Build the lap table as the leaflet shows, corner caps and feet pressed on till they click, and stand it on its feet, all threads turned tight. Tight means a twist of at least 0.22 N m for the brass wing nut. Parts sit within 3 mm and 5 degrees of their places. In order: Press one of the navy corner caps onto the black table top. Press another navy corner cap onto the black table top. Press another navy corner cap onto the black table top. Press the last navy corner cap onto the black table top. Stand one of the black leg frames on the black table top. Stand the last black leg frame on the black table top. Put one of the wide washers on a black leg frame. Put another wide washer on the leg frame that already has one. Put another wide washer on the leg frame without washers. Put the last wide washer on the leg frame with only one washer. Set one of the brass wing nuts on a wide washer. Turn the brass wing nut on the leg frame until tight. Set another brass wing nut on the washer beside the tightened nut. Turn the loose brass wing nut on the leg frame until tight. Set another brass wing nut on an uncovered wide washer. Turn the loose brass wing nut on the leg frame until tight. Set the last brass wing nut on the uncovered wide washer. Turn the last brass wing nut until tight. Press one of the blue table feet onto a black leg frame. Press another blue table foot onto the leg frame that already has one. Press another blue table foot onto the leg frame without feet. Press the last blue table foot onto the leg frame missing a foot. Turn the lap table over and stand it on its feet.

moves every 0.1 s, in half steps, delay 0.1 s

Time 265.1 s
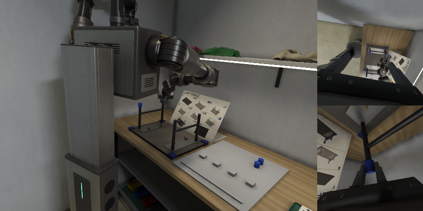C517 R513596595488569571401500484026e571534507 L448487584500600500583500556110e394422550

R500502500
R500502500500500500500
hold
R502502499500500500514
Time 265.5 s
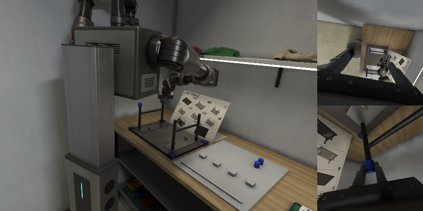C517 R513596595489570570401500484026e571533507 L448486584500600500583500556110e394422549

hold
R500500500497500499500
R498484501
R500466500500500500500
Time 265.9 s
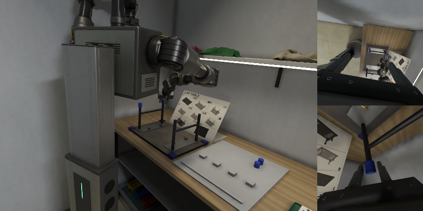C517 R513596595489571570401500484040e571533507 L449486584500600500583500556110e394422549

R508458494
R521458488500502500500e520472494
R547468470500504500500e544474472
R575484450500504500500e566480447
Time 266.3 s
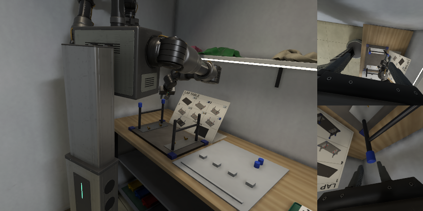C517 R516587593489571570401500485040e573529507 L448486585500600500583500556110e394422549

R601496435500504500500e582488421
R607504430498506501500e579494411
R610512426498508501500e572498404
R607514426497508499503
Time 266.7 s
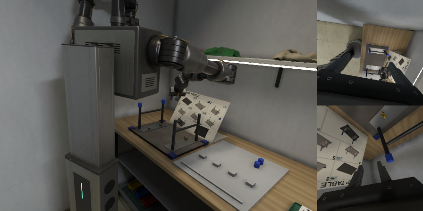C517 R536587580492571570401499489040e588526492 L449486584500600500583500556110e394422549

R604518425497510499500
R603518424499512498500
R601522420499512498500e542496395
R602522419499512498500
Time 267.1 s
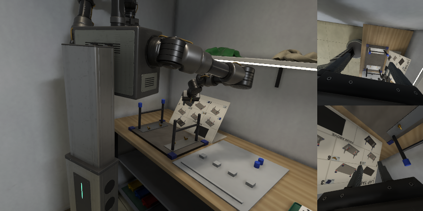C517 R558590563498572570400500496043e600526470 L448486585500600500583500556110e394422550

R601524418500512500500
R598526417501512502500
R594526415501512502500
R593528413503512501500e509486394
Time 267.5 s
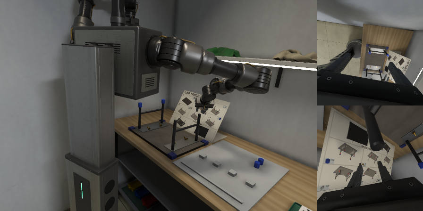C517 R578596546503572569400500505043e605526447 L449486584500600500583500556110e394422549

R589528411503512501500
R589530407500512500500
R586530406500512500500
R585532405500512500500
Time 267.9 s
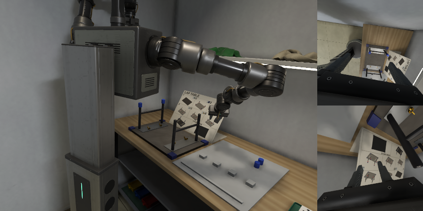C517 R597601526509571569401499513043e606523426 L449486584500600500583500556110e394422549

R584534403502512499500
R579534404502512499500
R576536403500512500500
R576538403500512500500
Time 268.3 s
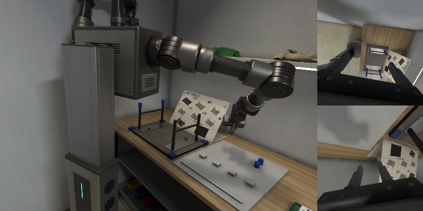C517 R614609506515571569402500522043e603520410 L449486584500600500583500556110e394422549

R574538403500510500500
R571540399500510500500
R569542396502510499500
R566544398502510499500
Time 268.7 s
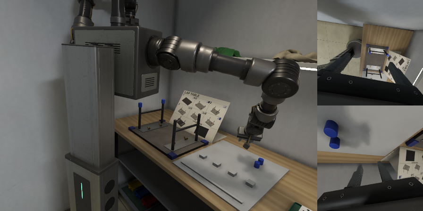C517 R629617484520571568404499529043e601518402 L449486584500600500583500556110e394422549

R556544415499508498500
R542548434499506498500
R524544464500504500500e502528520
R510538486
